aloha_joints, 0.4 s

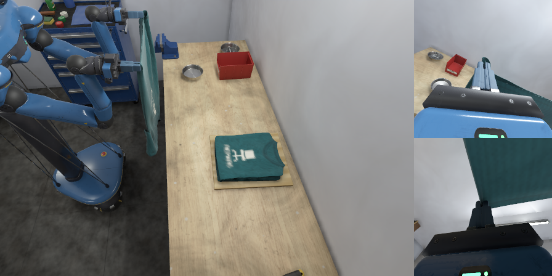R joints -3 53 132 -5 -100 0, 621 -206 1400, 100 -3 -8, 3 100 0, 3. L joints -4 53 133 -7 -99 -162, 620 207 1399, 100 5 -7, 7 -95 32, 3. Torso joints 621. Base. Camera 782 -1001 1991, 10 58 -81, 99 -13 3
[-0.062, 0.920, 2.315, -0.114, -1.729, -2.829, 0.04, -0.051, 0.931, 2.308, -0.084, -1.746, -0.003, 0.03, 0.621, 0.000, 0.000, 0.000]

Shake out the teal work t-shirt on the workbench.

[-0.091, 0.829, 2.182, -0.219, -1.649, -2.827, 0.01, -0.064, 0.844, 2.173, -0.134, -1.671, 0.019, 0.06, 0.621, 0.000, 0.000, 0.000]
